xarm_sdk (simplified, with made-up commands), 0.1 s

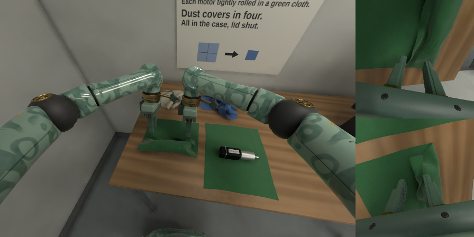R 495 -23 67, -37 3 -93, -93 9 37, 31. L 511 129 64, -38 4 -92, -92 8 38, 31. Base. Head 3 49. Camera 166 4 520, 66 3 -75, 5 -100 0
right.set_servo_cartesian([494.6, -22.9, 67.1, 158.5, 0.0, -95.3])
right.set_gripper_position(240)
left.set_servo_cartesian([511.1, 129.0, 63.7, 157.6, 0.6, -94.9])
left.set_gripper_position(237)
base.move(0.0, 0.0, 0.0)
head.move(2.8, 48.7)

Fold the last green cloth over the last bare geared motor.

right.set_servo_cartesian([488.7, -22.4, 84.4, 166.3, 0.2, -95.3])
right.set_gripper_position(259)
left.set_servo_cartesian([505.6, 130.3, 81.4, 165.8, 0.1, -94.9])
left.set_gripper_position(252)
base.move(-0.1, 0.2, 0.0)
